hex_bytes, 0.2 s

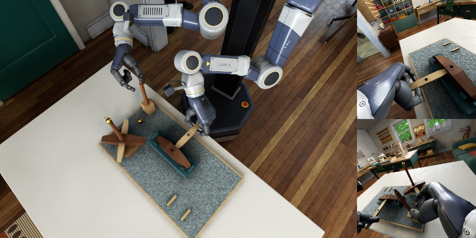R -154 596 412, 57 57 -59, -72 0 -70, 12, tips 15 27 124, 15 66 126, 6 43 74, -10 40 66, -22 39 59. L 42 683 280, -23 94 -25, -72 1 69, 8, tips 18 -31 107, 18 -61 108, 6 -45 63, -10 -43 56, -22 -42 50. Base. Camera 733, -2 90 43, 100 2 0

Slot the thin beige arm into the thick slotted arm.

800800800800800800DF380080080080080080080080080080080080080080080082B802814800800800FFF800800800800800800800800800800800800800800800800800800
